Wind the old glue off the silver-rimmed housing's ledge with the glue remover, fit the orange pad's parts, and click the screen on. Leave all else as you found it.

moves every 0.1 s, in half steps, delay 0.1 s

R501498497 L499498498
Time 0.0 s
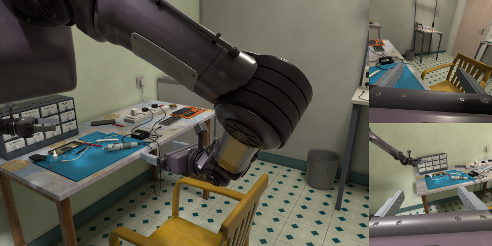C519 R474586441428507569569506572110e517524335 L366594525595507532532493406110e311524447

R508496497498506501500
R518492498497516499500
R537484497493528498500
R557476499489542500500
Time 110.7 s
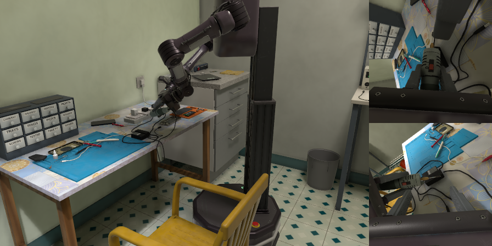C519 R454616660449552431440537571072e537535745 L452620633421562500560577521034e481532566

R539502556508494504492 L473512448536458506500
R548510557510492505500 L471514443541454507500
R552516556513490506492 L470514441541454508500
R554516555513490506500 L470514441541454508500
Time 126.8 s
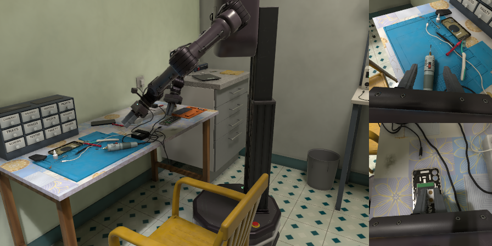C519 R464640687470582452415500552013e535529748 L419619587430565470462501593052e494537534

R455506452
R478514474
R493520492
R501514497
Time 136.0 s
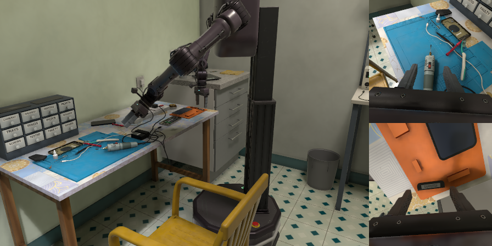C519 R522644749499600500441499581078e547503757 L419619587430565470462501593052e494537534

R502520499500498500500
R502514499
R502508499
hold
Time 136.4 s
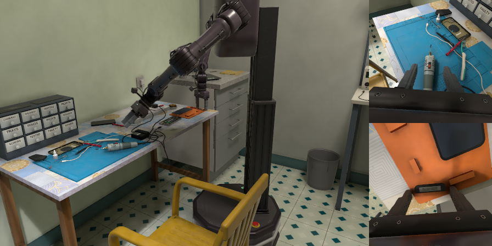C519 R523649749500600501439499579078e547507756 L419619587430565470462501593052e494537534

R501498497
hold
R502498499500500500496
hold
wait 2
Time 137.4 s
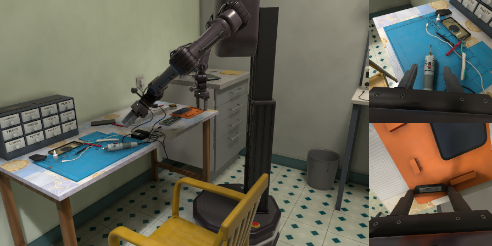C519 R523649749500600500439500579066e546508756 L419619587430565470462501593052e494537534

R502498499501500502496
hold
R502498499500500500496
hold
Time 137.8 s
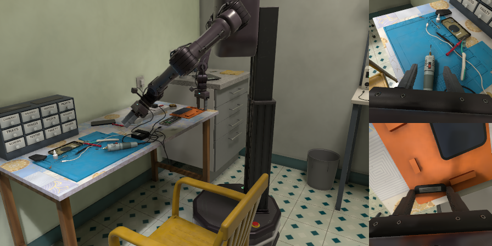C519 R523649749499600500439499579064e547508756 L419619587430565470462501593052e494537534

hold
hold
R501484497
R498470494500504500500
R490470489500520500500
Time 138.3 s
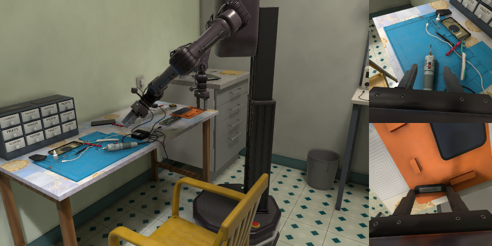C519 R523648749500600500439500579064e547507756 L419619587430565470462501593052e494537534

R482478479500540500500
R475486471500554500500
R473490467502562499500
R471490466502564499500
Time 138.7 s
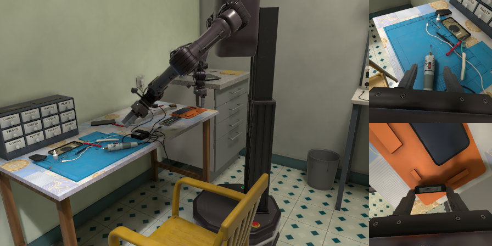C519 R519643745500600500462500593064e547504756 L419619587430565470462501593052e494537534

R468490465500564500500
R471492466500564500500
R470492464500564500500
R464492460500564500500
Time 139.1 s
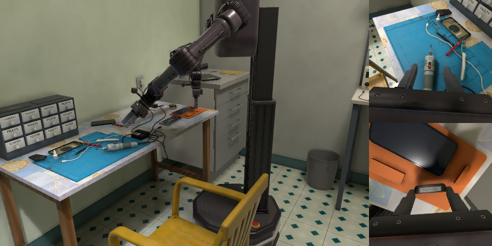C519 R512642738501600501510499599064e546507756 L419619587430565470462501593052e494537534

R461494457500564500500
R457496452500564500500
R457498452500564500500
R457498452500564500500
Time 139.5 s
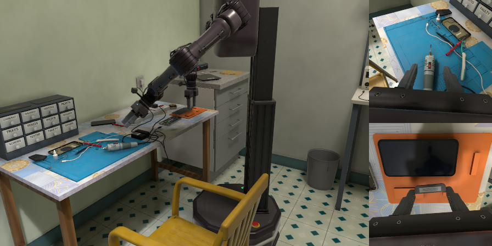C519 R503641729501600500555499583064e543513755 L419619587430565470462501593052e494537534

R457498452500564500500e474538486
R456498454500566500500e469538484
R458500456500566500500
R463500458500564500500
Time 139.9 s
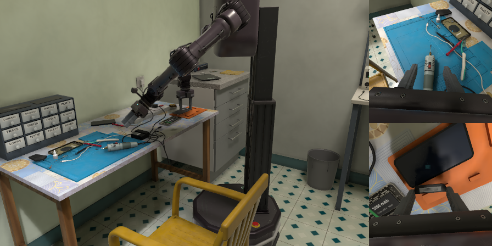C519 R493640719501600500588499547064e538521752 L419619587430565470462501593052e494537534

R467500463502564499500
R470500464502564499500
R470500464500564500500
R470500464500564500500
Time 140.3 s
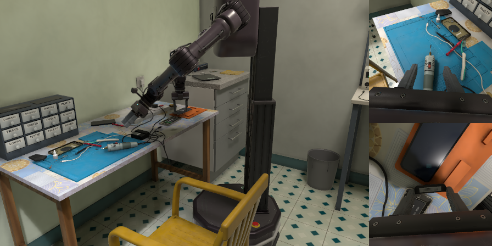C519 R485641710501600500600499500064e534529748 L419619587430565470462501593052e494537534

R471500466500562500500
R475502473501552502500
R484506480501538502500
R493514488500520500500
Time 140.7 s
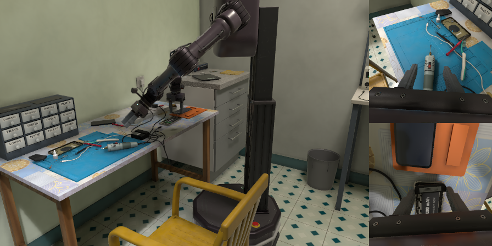C519 R478641703501600500590499457064e530535744 L419619587430565470462501593052e494537534

R498520494
R499514498
hold
hold
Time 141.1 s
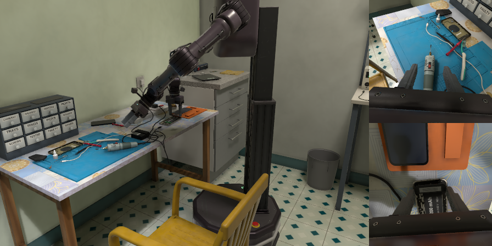C519 R477645702501600500586499449064e529538742 L419619587430565470462501593052e494537534

hold
R504506499501500502500
R504512501
R504514501
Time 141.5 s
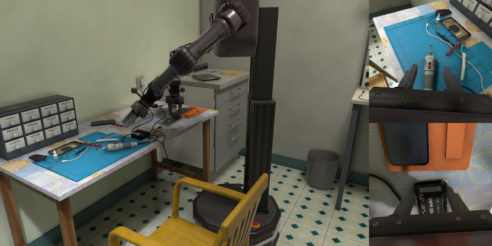C519 R477646702500600500586500449064e530538741 L419619587430565470462501593052e494537534

R504512499
hold
hold
hold
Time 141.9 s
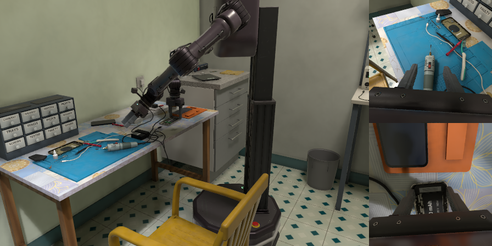C519 R478648702500600500586500449064e530539741 L419619587430565470462501593052e494537534

hold
R500498500
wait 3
R502498499501502502510
R502498499501502502505
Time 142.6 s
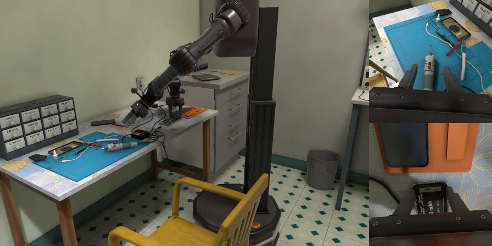C519 R477648702500600500586500449064e530539741 L419619587430565470462501593052e494537534

R502498499500500500500
hold
hold
hold
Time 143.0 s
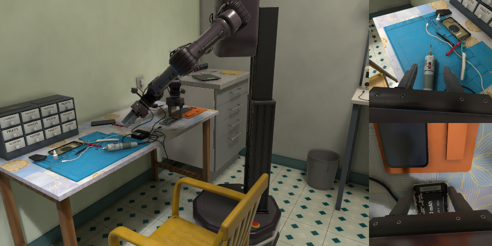C519 R477648702500600500586500448069e530539741 L419619587430565470462501593052e494537534

hold
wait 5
R502490499
R502474499
R502464499
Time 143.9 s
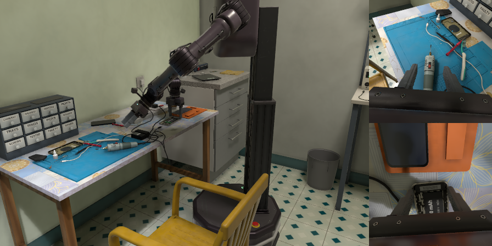C519 R477647702500600500586500448069e530539741 L419619587430565470462501593052e494537534

R501462497
R502470499
hold
R502496499
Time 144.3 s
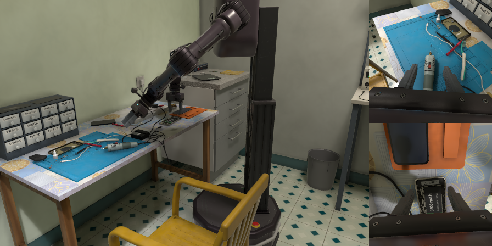C519 R478640702500600500586500448069e530536743 L419619587430565470462501593052e494537534

hold
hold
R502494499503494501519
R502490499504484501500
R501496502509468501500
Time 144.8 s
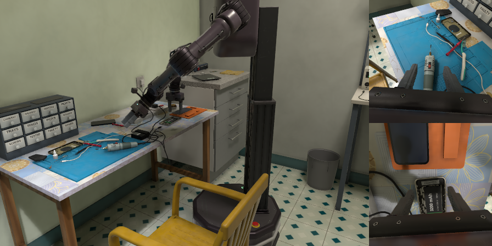C519 R478640702499600500586501450069e530536744 L419619587430565470462501593052e494537534

R501504504514452503500
R505506513515442507500
R506504523516438509500
R509500531517436511500
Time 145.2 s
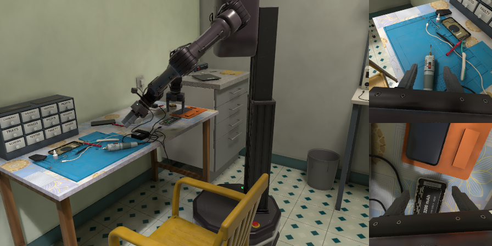C519 R478640704495600508598506481088e530535744 L419619586430565471462501593052e494537534

R512498532517436511500
R512498532516436509500
R509498531516436509500
R508496529515436512500
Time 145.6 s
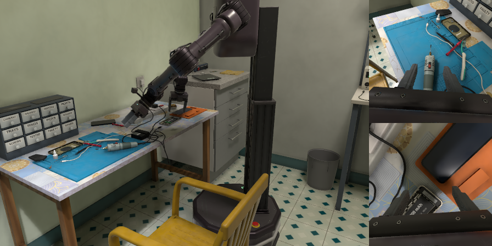C519 R479640711482597515595513530088e534528749 L419618587430565470462501593052e494537534

R509496531515434512500
R510496528515434512500
R508496529517436511500
R510496528517436511500
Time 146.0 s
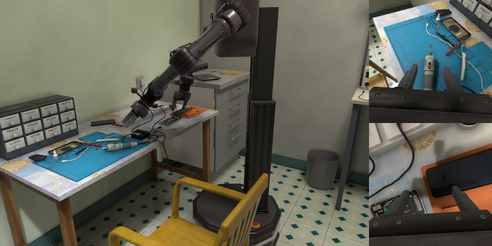C519 R481640718467594513568513572088e539520753 L419618587430565470462501593052e494537534

R510496526515434512500
R509496524511434513500
R507496521507436514500
R508496516504436518500
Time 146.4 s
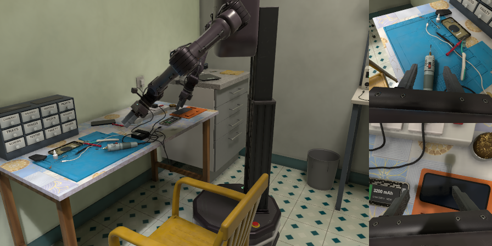C519 R483640724455589504524508597088e543514755 L419619587430565470462501593052e494537534

R509494514499436520500
R511494513496436518500
R510494511496434518500
R510494511496434518500
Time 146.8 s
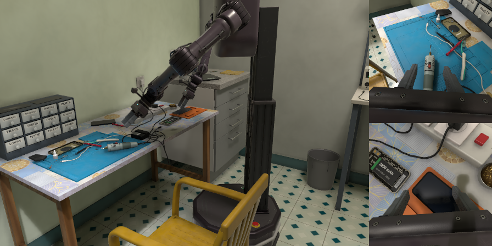C519 R485639728447582480475508597088e545511755 L419618587430565471462501593052e494537534

R512494510496436518500
R514494510497440516500
R513494508497446516500
R511496507498462511500
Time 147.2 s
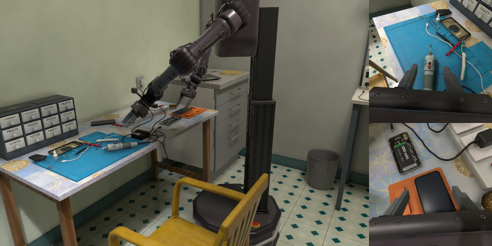C519 R487638731453575453432504573088e544512755 L419619587430565470462501593052e494537534

R508498504498476507500
R504496501499488503500
R502498499500496500500
R501498497
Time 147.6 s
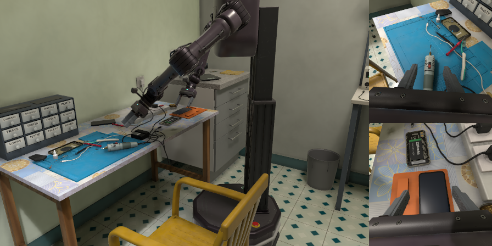C519 R488638732460571443418500557088e543514755 L419619587430565470462501593052e494537534

hold
R501500497
R500512500
R496524501
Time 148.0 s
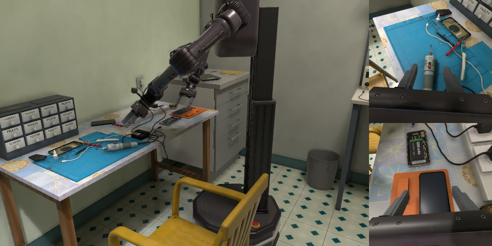C519 R488638732460571443418500557088e543514755 L419619587430565470462501593052e494537534

R496528501
R499526503
R501520502
R501516497
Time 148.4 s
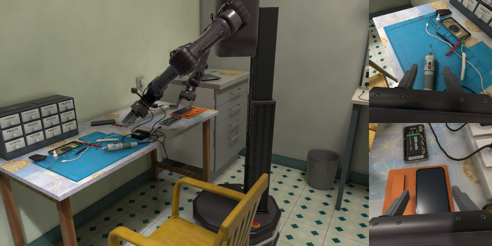C519 R487644733460571442418500557088e541520753 L419619587430565470462501593052e494537534

R501508497
hold
hold
hold
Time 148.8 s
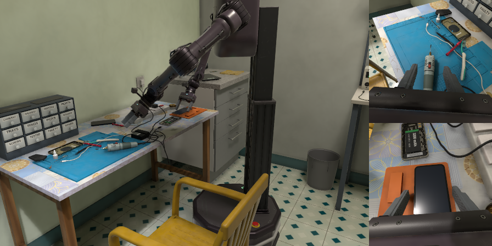C519 R487646733460571443418500557088e541523752 L419619587430565470462501593052e494537534

R502498499501500502494
hold
hold
hold
hold
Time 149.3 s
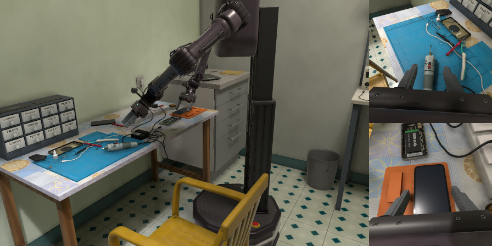C519 R487646733460571443418500557081e541523752 L419619587430565470462501593052e494537534

R501498497500500500494
hold
R501498497500500500494
hold
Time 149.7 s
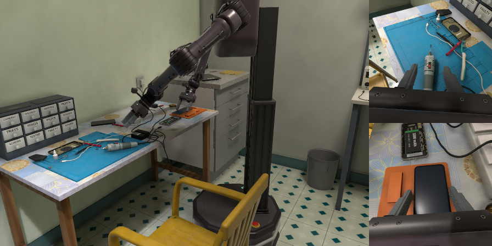C519 R487646733460571443418500557073e541523752 L419619587430565470462501593052e494537534

R502498499500500500494
hold
R502498499500500500494
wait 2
R501482497
R495466493
R471456479502498499500
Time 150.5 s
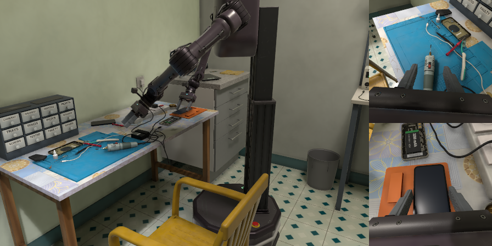C519 R487645733460571443418500557073e541522752 L419619587430565470462501593052e494537534

R445456458500496500500
R422464443500494500500e472490499
R410472435500494500500
R405476430500496500500
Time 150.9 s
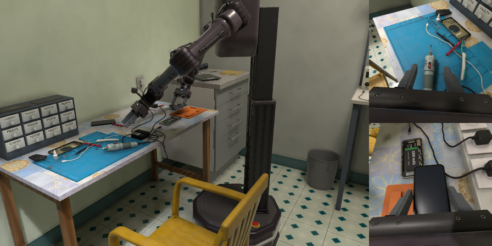C519 R476636725461572442417500555073e539516754 L419618587430565470462501593052e494537534

R407476432500496500500
R419466440500496500500
R434458452500496500500
R455464465
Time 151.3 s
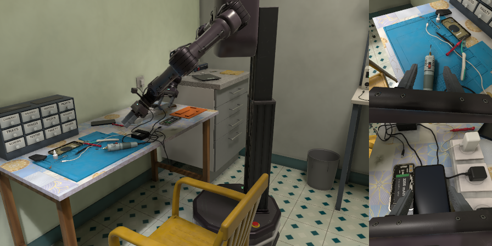C519 R456631711463571440415500552073e531519751 L419619587430565470462501593052e494537534

R473474478501498502500
R489486487
R498494494
hold
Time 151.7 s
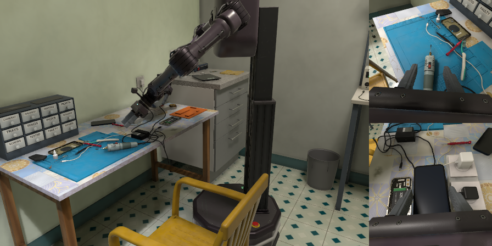C519 R449625706464571440414500551073e528519751 L419619587430565470462501593052e494537534

hold
R514498491
R529500481
R550500469
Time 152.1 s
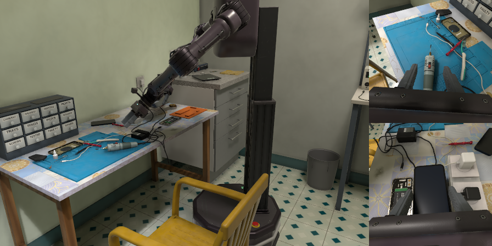C519 R451625704464571440414500551073e528518751 L419619587430565470462501593052e494537534

R566500459
R580504450
R583514448
R564542460497500499500
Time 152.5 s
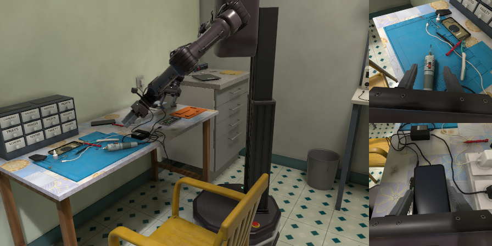C519 R465626695464571440414499551073e534516753 L419618587430565470462501593052e494537534

R538568476
R517570488500500500500
R507558495
R502540499
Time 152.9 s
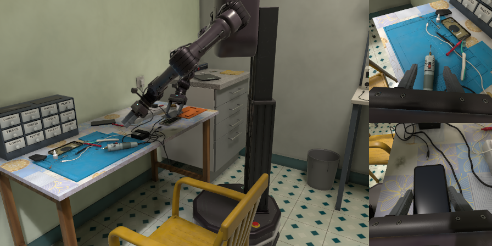C519 R472640691464571439414500551073e533523751 L419619587430565470462501593052e494537534

R502526499
R504512499
hold
R500498500
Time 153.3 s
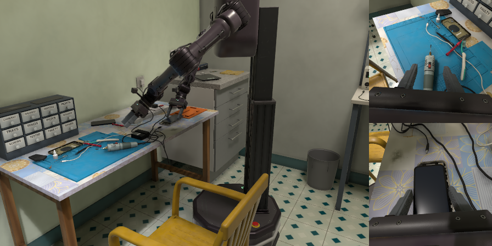C519 R473645691464571439414500551073e532528748 L419619587430565470462501593052e494537534

hold
hold
hold
R495500493
R490500489
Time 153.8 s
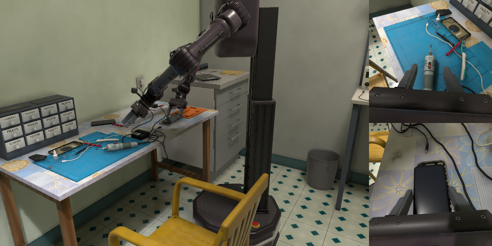C519 R473645691464571440414500551073e531528748 L419619587430565470462501593052e494537534

R487500488
R489500487
R491504488
R495506493
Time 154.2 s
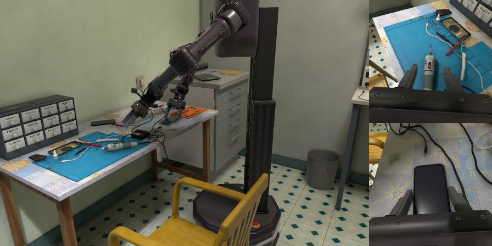C519 R470646689464571439414500551073e530529747 L419619587430565470462501593052e494537534

R499502496
hold
hold
R501498497500500500510
R502498499500500500506
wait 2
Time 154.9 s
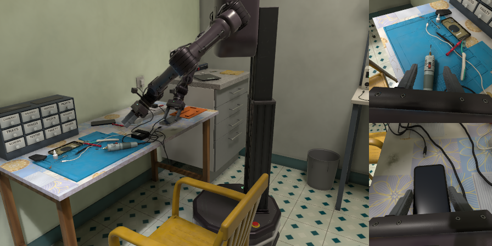C519 R469647688464571439414500551073e529530746 L419619587430565470462501593052e494537534

R501498497
hold
hold
hold
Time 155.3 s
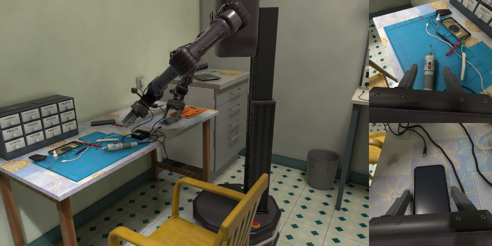C519 R469647688464571440414500551083e529530746 L419619587430565470462501593052e494537534

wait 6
R502498499
R502492499
R502486499
R501488497
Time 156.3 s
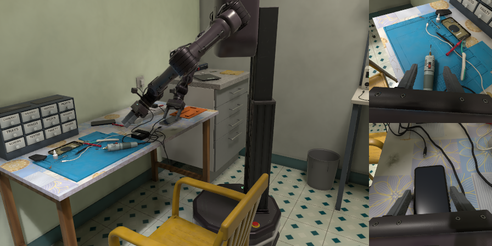C519 R469646688464571439414500551079e529530747 L419619587430565470462501593052e494537534

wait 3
R502498499500500500460
R502498499500500500460
R502498499501500502460
hold
hold
